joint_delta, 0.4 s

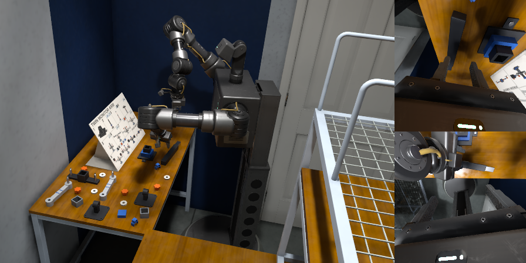R joints 134 7 -114 137 -47 18 -142, 329 -79 1082, 0 0 -100, 0 -100 0, 110. L joints 92 2 -114 103 -39 1 79, 388 -94 899, -17 -43 -89, 93 -36 0, 46. Torso joints 766. Base. Camera 361 1650 2013, -8 -86 -50, -100 5 7

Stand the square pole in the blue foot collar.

R500499501500500500501500 L447514480513528458454500
